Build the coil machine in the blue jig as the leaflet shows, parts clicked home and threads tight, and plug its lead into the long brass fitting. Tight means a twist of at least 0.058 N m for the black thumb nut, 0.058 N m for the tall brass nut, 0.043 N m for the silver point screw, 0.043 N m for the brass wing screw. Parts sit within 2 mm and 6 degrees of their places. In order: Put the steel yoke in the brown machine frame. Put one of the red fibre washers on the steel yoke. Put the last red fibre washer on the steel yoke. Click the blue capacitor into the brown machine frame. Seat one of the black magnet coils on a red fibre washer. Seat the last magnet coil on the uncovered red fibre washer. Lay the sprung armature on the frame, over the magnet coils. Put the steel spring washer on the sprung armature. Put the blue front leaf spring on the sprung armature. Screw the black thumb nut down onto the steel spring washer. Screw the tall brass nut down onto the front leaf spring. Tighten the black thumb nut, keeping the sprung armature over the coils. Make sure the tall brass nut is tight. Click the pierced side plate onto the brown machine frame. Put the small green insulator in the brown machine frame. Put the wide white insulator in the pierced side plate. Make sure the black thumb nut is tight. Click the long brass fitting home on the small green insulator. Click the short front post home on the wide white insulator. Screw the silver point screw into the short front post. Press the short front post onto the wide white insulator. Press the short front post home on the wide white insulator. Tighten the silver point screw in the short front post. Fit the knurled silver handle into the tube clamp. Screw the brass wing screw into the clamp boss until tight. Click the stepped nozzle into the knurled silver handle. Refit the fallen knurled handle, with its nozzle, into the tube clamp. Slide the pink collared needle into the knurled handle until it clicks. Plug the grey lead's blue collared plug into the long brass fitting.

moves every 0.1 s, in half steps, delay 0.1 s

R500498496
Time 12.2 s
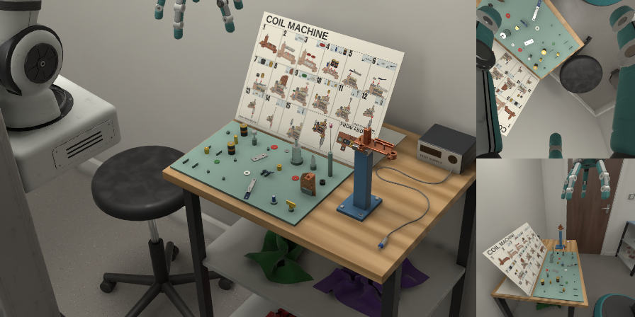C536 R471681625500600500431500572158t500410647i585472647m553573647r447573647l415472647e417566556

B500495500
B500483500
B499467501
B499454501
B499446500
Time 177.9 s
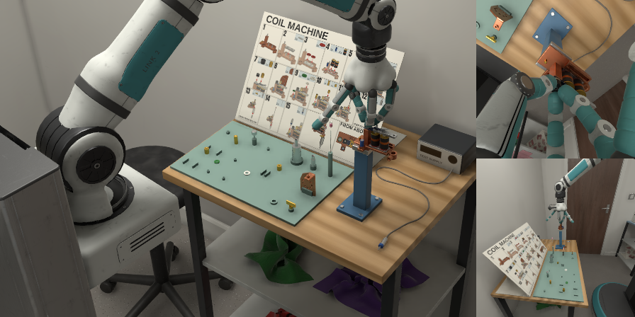C536 R556731592500600500540500408005t500488647i612463630m507508647r494508647l389464631e480620543

R498502498500608500500
R498502498500606500500t500501499m498500499
R498502498500606500500r500498499
R498502498500608500500
R498502498500580500500t500502499
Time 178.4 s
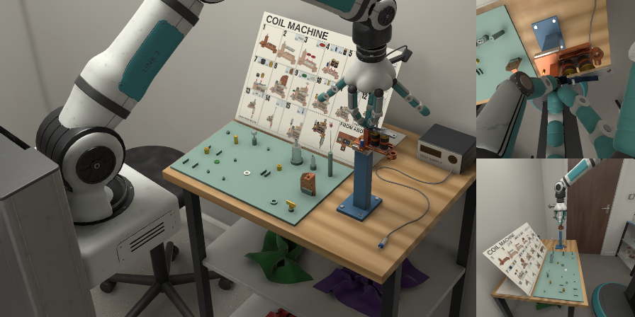C536 R556731592499600500446499416005t500489647i612463630m506508647r494508647l389464631e480621543

R498502498500538500500r500499499
hold
Rr501499499
hold
R498500498t500502500
R498496498r501499500
R498494498
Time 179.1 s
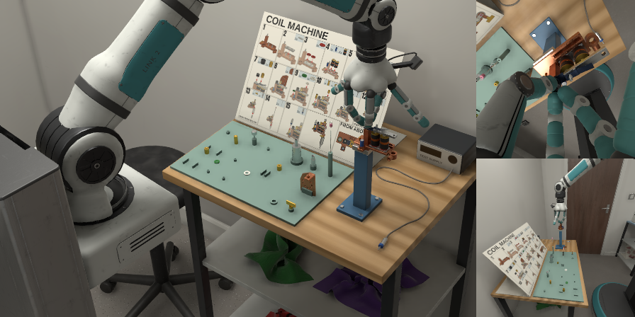C536 R556731592500600500433499426005t500489647i612463630m506508647r493508646l389464631e480620543

R498492498t500502499m499500499r500499500
R498492498500474500500m501500500r500501500
R498494498500430500500t500500499r500501500
R500498498502402500500t500499500
R500498498502396500500
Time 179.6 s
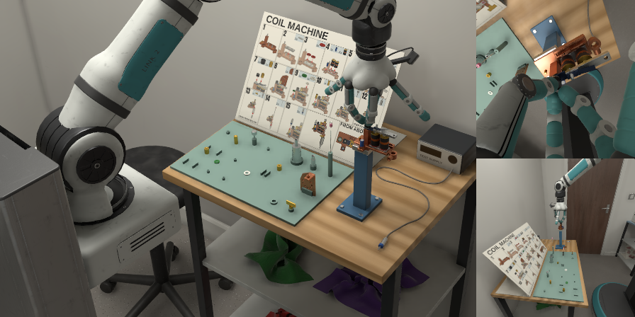C536 R556730592499600500461499408005t500491646i612463630m507508647r492508647l389464631e480620543

R500498498500394500500t500499501r501500500
R498498498500394500500m499500500
R498500498500394500500
R500498498500394500500r501500500
R500498498500394500500
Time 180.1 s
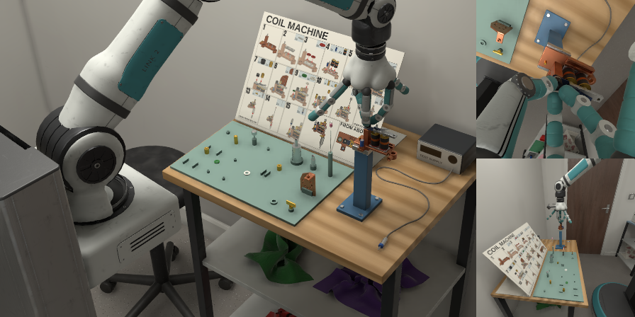C536 R556730592500600499554500416006t500490647i612463630m507509647r493509647l389464631e480620543

R498498498500394500500
R498498496500394500500
R500498498500396500500
R500498498500396500500
R500498498500394500500
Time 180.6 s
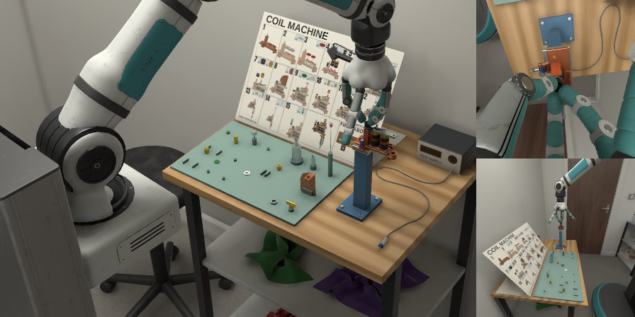C536 R556730592500600499600500498006t500490647i612463630m507509647r493509647l389464631e479620543

R498498498500394502500
R498500498500394502500
R500500498500394500500
R500498498500394500500
R498496498500394500500
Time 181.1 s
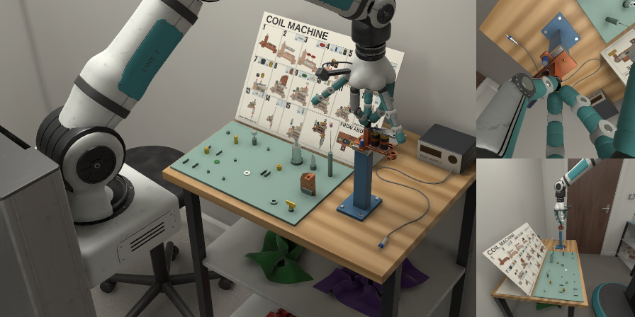C536 R556730592500600500557500582006t500490647i612463630m507509647r493509647l389464631e480620543

R498498498500394500500
R500498498500394500500
R500498498500396500500
R500498498500396500500
R498498496500394500500
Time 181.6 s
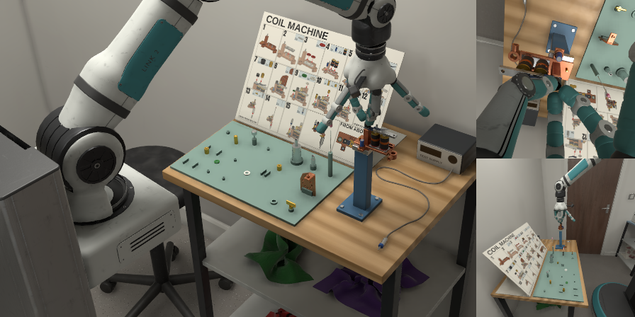C536 R556730592500600500473500596006t500490647i612463630m507509647r493509647l389464631e480620543

R498498496500394500500
R498498498502394500500
R500498498500394500500
R500498498500394500500
R498498498500394500500
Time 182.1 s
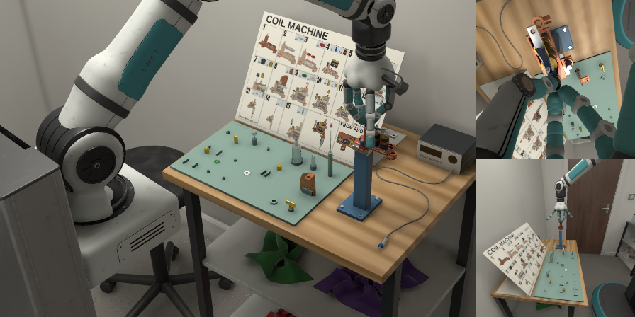C536 R556729592500600500402500522006t500490647i612463630m507509647r493509647l389464631e480620543

R498502498500408500500
R498508498500446500500
R500512498500496500500
R500508498500550500500
R498506498500588500500t500499500
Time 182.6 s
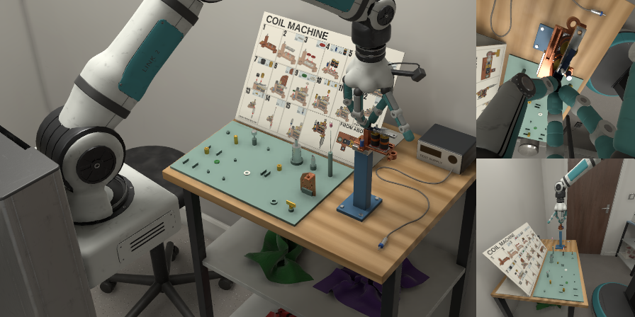C536 R556731592500600500403500477006t500490646i612463630m507509647r493509647l389464631e480620543

R498504498500606500500r501499499
R498504496500610500500m498500499
R498504496500608500500
R498504496500608500500t500499501
R498504498500608500500m498500500r502499499
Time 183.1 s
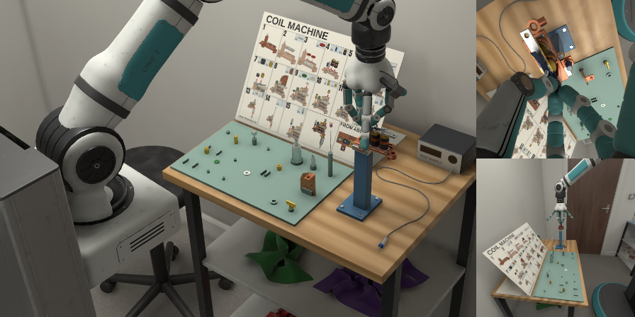C536 R556731592500600500424500565006t500490646i612463630m507508646r493509647l389464631e480620543

R498504498500608500500
R498504498500608500500t500499501
R498504496500608500500m497500500
R498504496500608500500t500498501
R498504498502608500500
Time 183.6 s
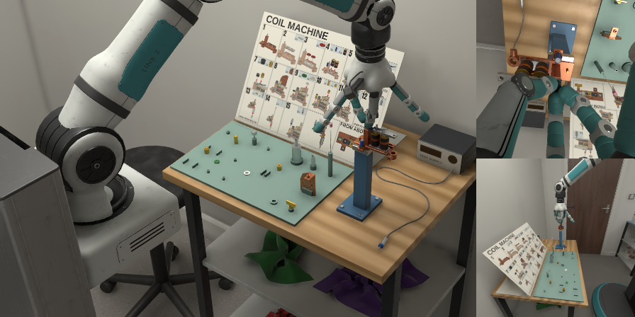C536 R556731592501600500512500599006t500490647i612463630m507509647r493509647l389464631e480620543

R498504498502608500500r502498499
R498504496500608502500
R498504496500608502500m498500499
R498504496500610500500t500501500
R498504496500610500500t500501500
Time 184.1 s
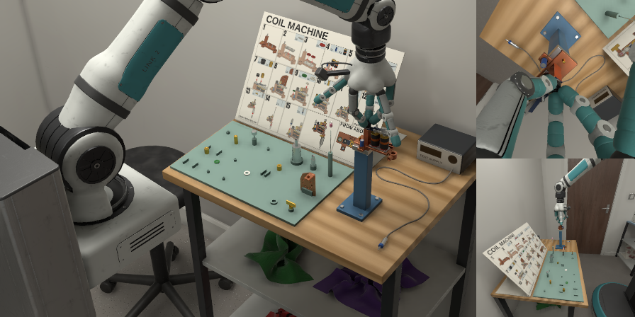C536 R556731592500600500584500554006t500488647i612463630m506508647r494509647l389464631e480620543

R498504496500608500500m497500499
R498504496500608500500r502497499
R498504498500608500500t500501499
R498504498500608500500
R498504498500608500500m498499499r501497499
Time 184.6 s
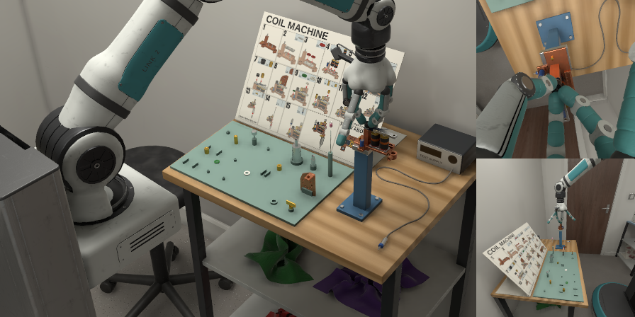C536 R556731592500600500587499451006t500489647i612463630m506509647r494509647l389464631e480620543

R498504498500608500500
R498504496502608500500
R498504498502608500500
R498504498500608500500r501497498
R498504498500608502500t500502499m498500499
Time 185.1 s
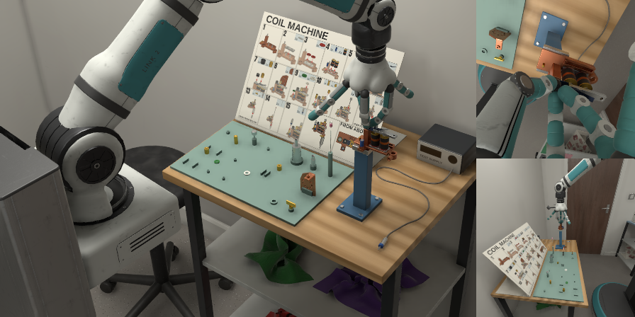C536 R556731592500600500508500400006t500489647i612463630m507508646r494509647l389464631e480621543

R498504498500608500500
R498502498500606500500
R498502498500574500500
R498502498500532500500
Rr501498499
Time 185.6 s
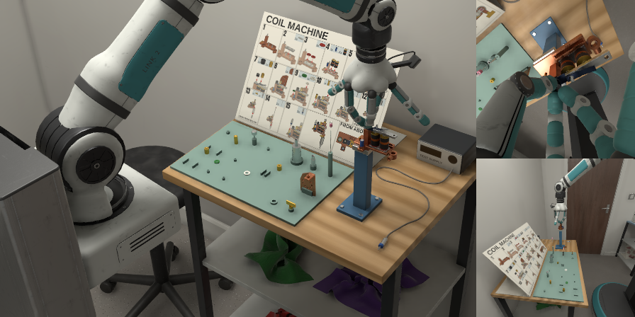C536 R556731592500600500435500424005t500489647i612463630m507508646r494508646l389464631e480621543

Rm497500500
hold
R498500498
R498498498t500503499m497500499
R498494498
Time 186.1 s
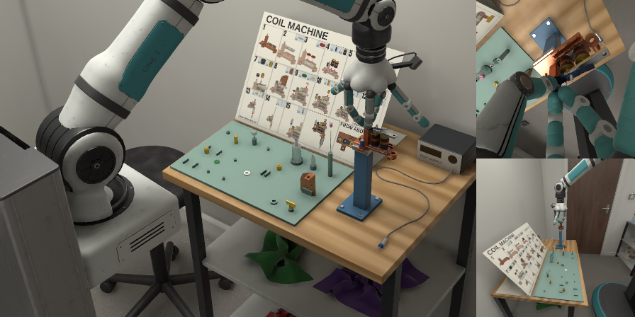C536 R556731592500600500433500426005t500489647i612463630m506509647r494508646l389464631e480621543

R498492498500498500500
R498494498500466500500t500501500m500500499r501500500
R498496498500424500500t500499501m502500500r500501500
R500498498502400500500t500498501r500501500
R500498498502396500500
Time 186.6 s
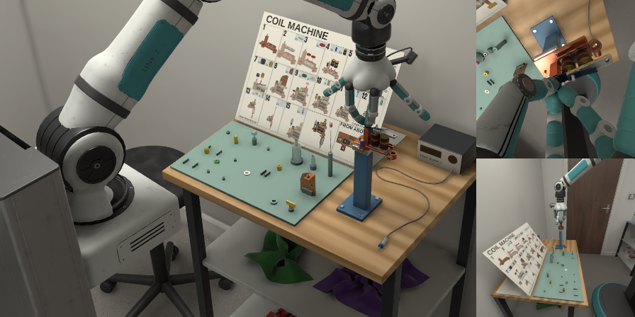C536 R556730592500600499455499411004t500491646i612463630m507509646r493507646l389464631e480620543

R500498496500394500500
R498498498500394500500
R498498498500394500500
R500498498500394500500
R500498498500394500500m499500500r501501500
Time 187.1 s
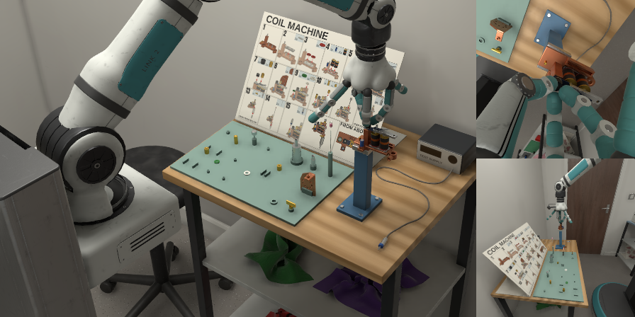C536 R556730592500600500557500418006t500490647i612463630m507509646r492508646l389464630e480620543

R500500498500394500500
R498498498500394500500
R498498498500396500500r501500500
R500498498500396500500
R500500498500394500500
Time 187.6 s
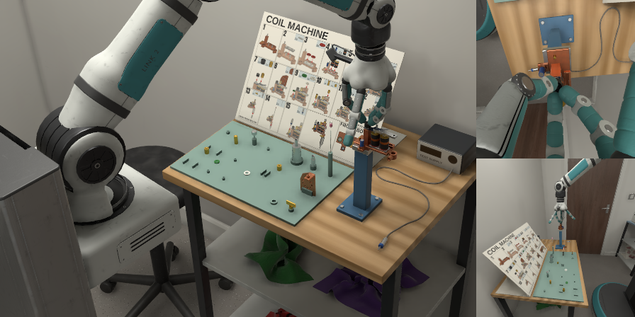C536 R556730592500600500600500502006t500490647i612463630m507509647r493508647l389464630e480620543

R500498498500394500500
R498498498500394500500
R498498498500394500500
R500498498500394500500
R500498498500394500500
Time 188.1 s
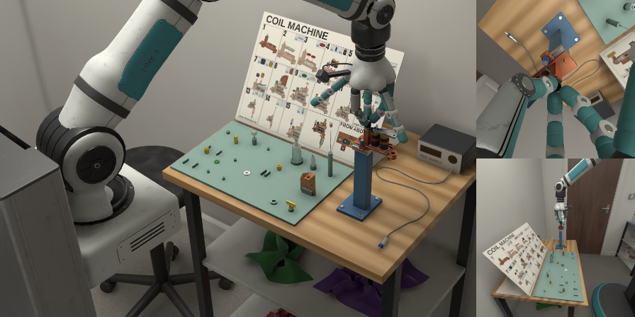C536 R556730592500600500554500584006t500490647i612463630m507509647r493508647l388464630e480620543

R498498496500394500500
R498498496500394500500
R500498498500396500500
R500500498500396500500
R498498498500394500500
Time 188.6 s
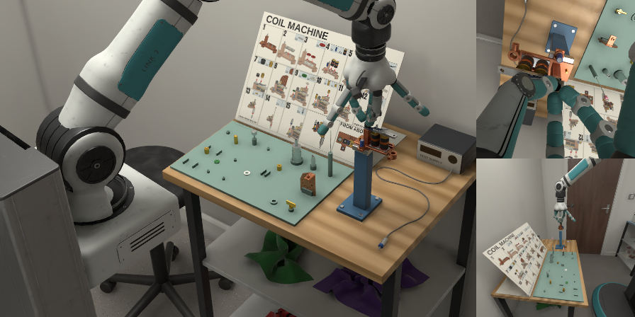C536 R556730592500600500470500595006t500490647i612463630m507509647r493508647l388464630e480620542

R498498498500394500500
R500498498500394500500
R500498498500394500500
R498498498500394500500
R498498498500394500500
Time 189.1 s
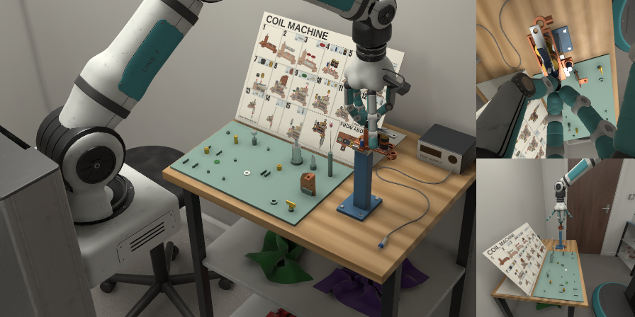C536 R556730592500600500402500518006t500490647i612463630m507509647r493508647l388464630e480620543

R498500498502414500500
R500508498502456500500
R500510498500508500500
R500506498500560500500
R498506496500594500500r501500500
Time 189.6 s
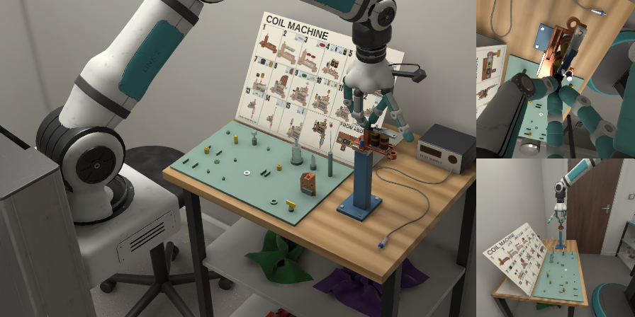C536 R556731592500600500403500474006t500490646i612463630m507509647r493508647l388464630e480621543

R498506496500606500500m498499500
R498504498500608500500
R498504498500608500500t500499501
R498506496500608500500
R498506496500608500500m497499499r501499500
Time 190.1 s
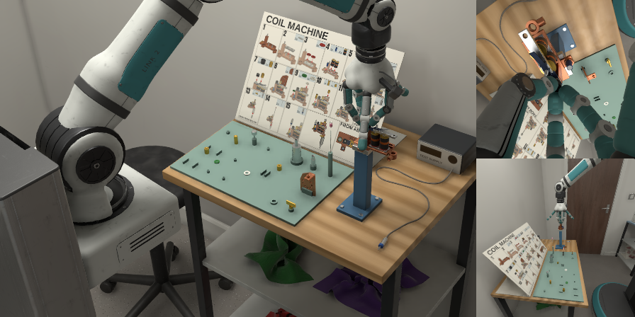C536 R556731592500600500427500568006t500490647i612463630m507509647r493509647l388464630e480620543

R498506498500608502500t500498500
R498506498500608502500
R498506496500608500500r502499499
R498504496500608500500m497499498
R498504496500608502500
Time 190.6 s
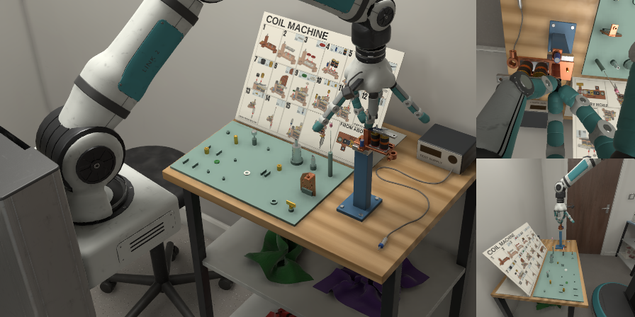C536 R556731592501600500506500600006t500489646i612463630m507508647r493508647l388464630e480620543

R498504496500608502500
R498504496500608500500m497500499
R498504496500608500500t500500501
R498504496500610500500r501499499
R498504496500610500500
